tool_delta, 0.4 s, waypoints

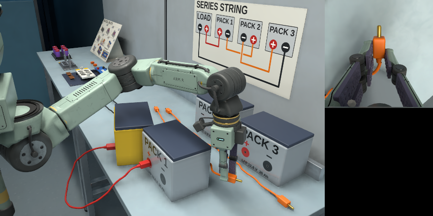R 167 470 609, 8 100 -4, -49 1 -87, 17. Base. Camera 577, 0 42 91, 100 0 0

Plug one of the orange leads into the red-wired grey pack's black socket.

R414633478503499449493 B500500500
